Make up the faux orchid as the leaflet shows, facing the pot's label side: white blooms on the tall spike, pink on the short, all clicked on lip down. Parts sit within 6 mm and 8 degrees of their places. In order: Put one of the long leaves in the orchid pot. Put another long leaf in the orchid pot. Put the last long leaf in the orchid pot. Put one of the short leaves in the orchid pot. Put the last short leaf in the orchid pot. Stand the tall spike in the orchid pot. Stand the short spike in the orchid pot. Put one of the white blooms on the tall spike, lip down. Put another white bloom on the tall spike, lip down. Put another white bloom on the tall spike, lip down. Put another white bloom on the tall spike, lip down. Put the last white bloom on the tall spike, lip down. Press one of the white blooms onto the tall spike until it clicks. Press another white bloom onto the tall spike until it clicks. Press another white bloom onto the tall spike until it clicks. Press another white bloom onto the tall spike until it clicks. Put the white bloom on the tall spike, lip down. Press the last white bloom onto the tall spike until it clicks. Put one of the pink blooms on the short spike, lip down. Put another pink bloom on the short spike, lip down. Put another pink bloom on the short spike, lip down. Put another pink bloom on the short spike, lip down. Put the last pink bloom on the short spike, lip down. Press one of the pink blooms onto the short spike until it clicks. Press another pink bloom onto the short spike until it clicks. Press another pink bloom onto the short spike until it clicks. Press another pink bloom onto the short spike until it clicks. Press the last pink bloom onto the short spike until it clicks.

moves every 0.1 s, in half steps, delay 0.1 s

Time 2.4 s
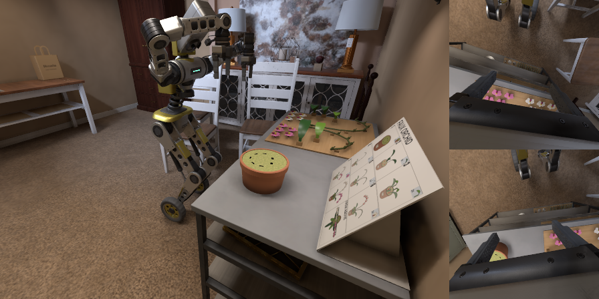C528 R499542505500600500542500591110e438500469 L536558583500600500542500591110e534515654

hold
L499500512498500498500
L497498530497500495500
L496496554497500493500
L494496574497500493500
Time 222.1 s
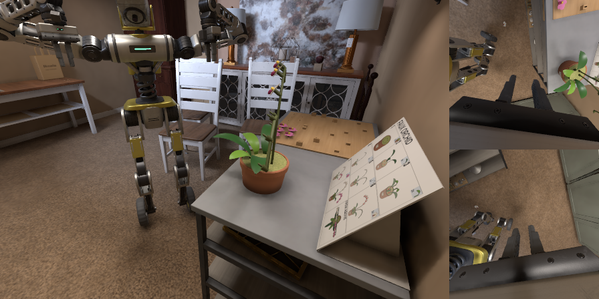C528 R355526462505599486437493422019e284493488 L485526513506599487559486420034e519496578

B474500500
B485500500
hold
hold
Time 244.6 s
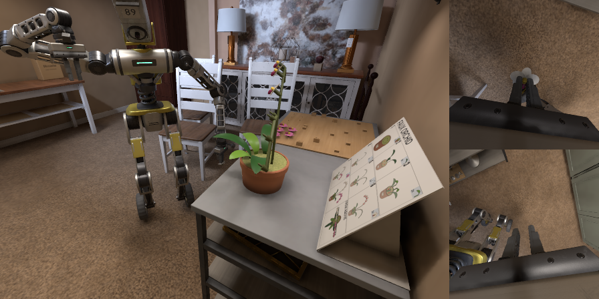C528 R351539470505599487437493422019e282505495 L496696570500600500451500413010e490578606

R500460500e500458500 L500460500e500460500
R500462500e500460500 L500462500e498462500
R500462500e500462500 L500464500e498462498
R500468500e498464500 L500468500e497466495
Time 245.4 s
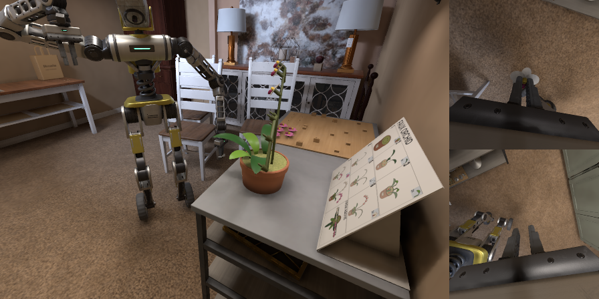C528 R351526470505599487437493422019e281493495 L496684570500600500451500413010e489566605

L500498500
hold
hold
L500498498
L500498492
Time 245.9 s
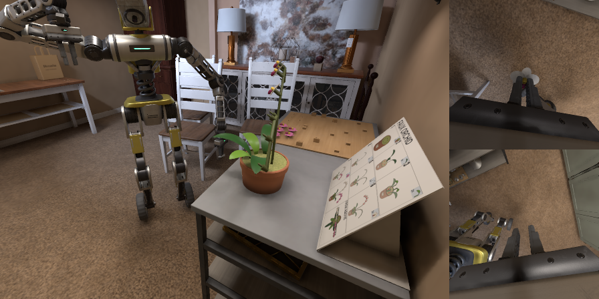C528 R351526470505599487437493422019e282493495 L496683570500600500451500413010e489566605

L503494478
L502490462498500498500
L503486449e510502482
L502480437498498500500e514500474
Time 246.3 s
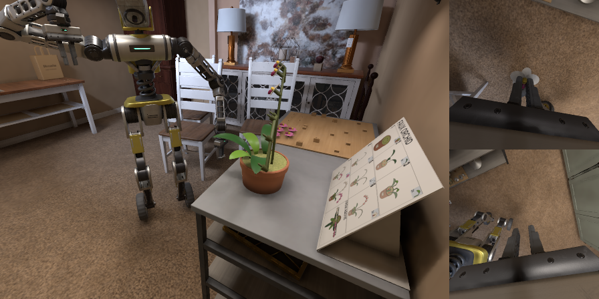C528 R351526470505599487437493422019e282493495 L496682563501600499452500413010e490567603

L506474428498500498500e515500469
L504470417497500497500e516502465
L504464409497500497500e517502461
L503454402497500497500e520498457
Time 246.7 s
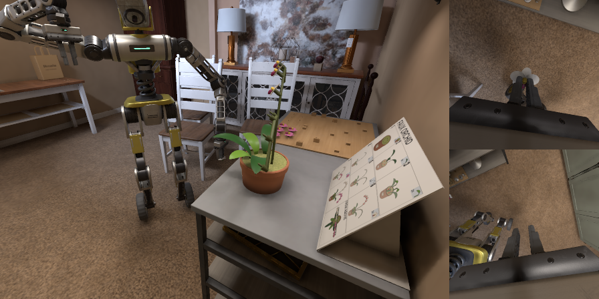C528 R351526470505599487437493422019e282493495 L497675545502600497452499412010e493567595

L503446396497502497500e521496453
L501440394497502497500e522494449
L499432393495504497500e524488446
L497422393495504497500e525482444
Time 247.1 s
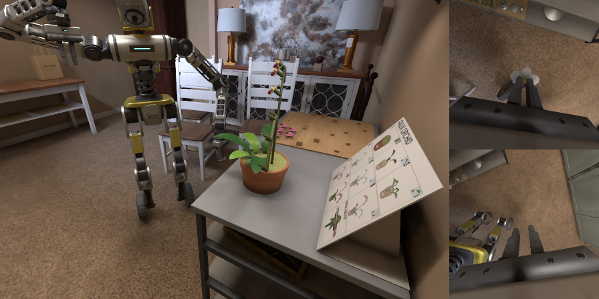C528 R351526470505599487437493422019e282493495 L497662523505600494450497413010e498565585

L495412392495504497500e525480442
L493404396495506497500e526476440
L493396402495508495500e526468440
L490390410495508495500e525462442
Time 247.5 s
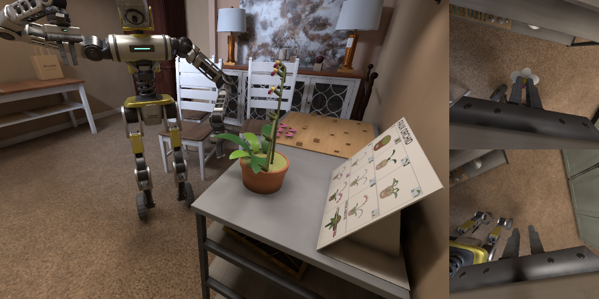C528 R351526470505599487437493422019e282493495 L496642501508599490446496416010e503560572

L486384417493508496500e525458444
L484378425493510496500e525452450
L483372437493510496500e525444452
L481370449493510494500e524440458
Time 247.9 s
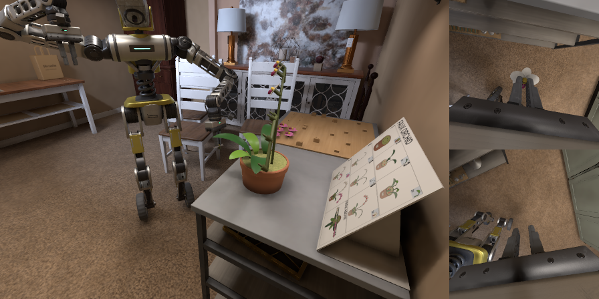C528 R351526470505599487437493422019e282493495 L493616485510598484441493420010e508549561

L480372461493510494500e524436466
L479374473493510496500e522434474
L481376485493510496500e520432484
L480382498493508496500e518430492
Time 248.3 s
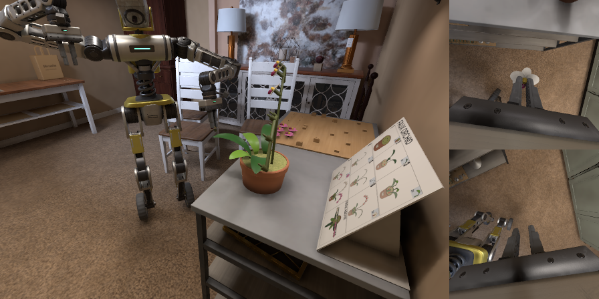C528 R351526470505599487437493422019e282493495 L488585479513596477434491426010e513535556

L482390508493508496500e516436502
L484398517493506496500e514438509
L485408523493504496500e513440515
L488418528493504496500e509444516
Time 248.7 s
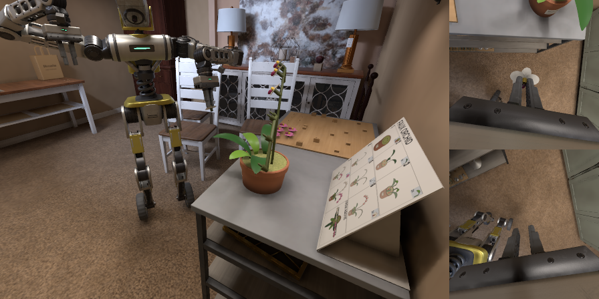C528 R351526470505599487437493422019e281492495 L485566482515595471431489429010e516522558

L489428532495504497500e510450527
L493438533495502497500e508456526
Re500500500 L493446533494500499500e504462528
L495456532496498499500e504472528
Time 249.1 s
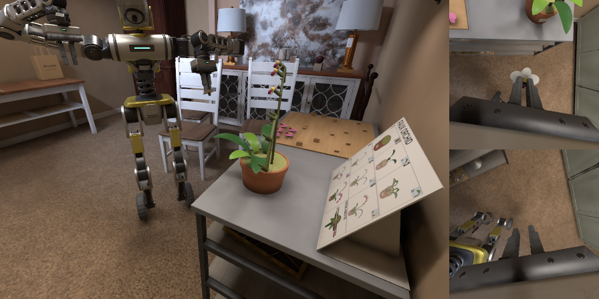C528 R351526470505599487437493422019e281493495 L483553489516593466430487430010e518512564

L497460530497498497500e503476525
L498468526e501478521
L497476522498500500500e500484518
L498480518498500500500e500486518
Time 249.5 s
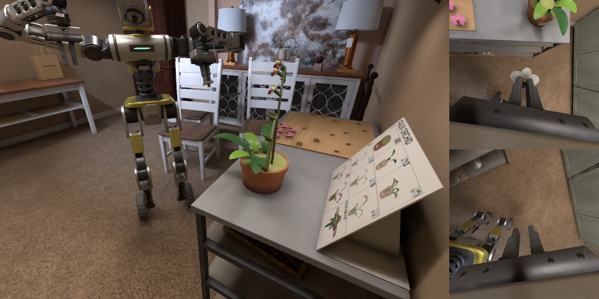C528 R351526470505599487437493422019e281492495 L482545495518592464430486430010e518508568

L499486514498498500500e501492515
L500492510e500492510
L501496504e499494504
hold
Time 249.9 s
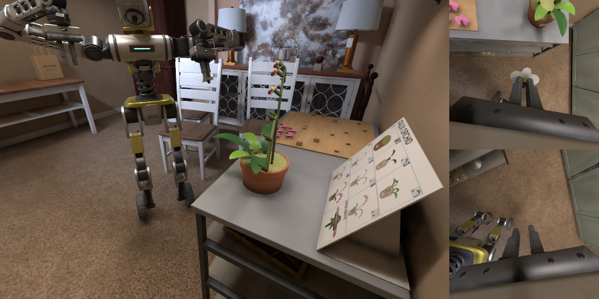C528 R351526470505599487437493422019e282492495 L482543497518591463431486429010e518506571

hold
B501500500
B507500498
B519500495
B535500492
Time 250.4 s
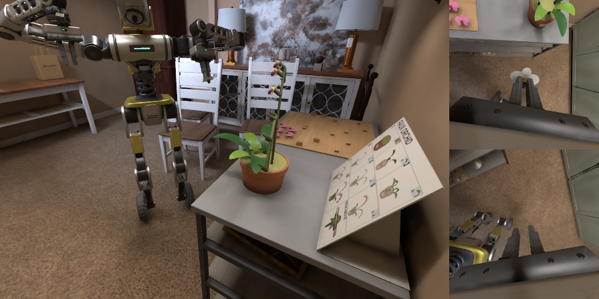C528 R351526469505599486437493423019e282493493 L482543495518591463430486430010e520506567

L501502494 B548500489
B555499486
B557499485
B554499486
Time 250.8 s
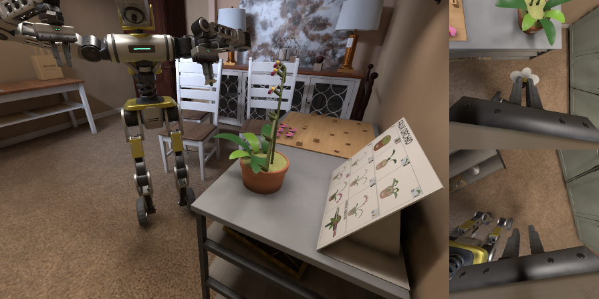C528 R355526451505599486434493425019e287493476 L487543472517591463428486432010e527506541

B546500489
B533500492
B517500496
L499498506498500498500 B505500503
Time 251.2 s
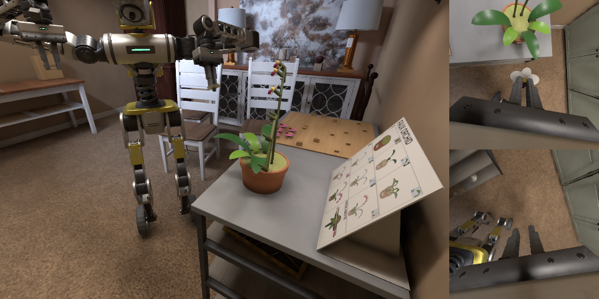C528 R358527434504599487432493427019e290493464 L491544452515592463426486434010e532506523

B504500517
B510500533
B518500548
R503502495 L502502498 B523501559
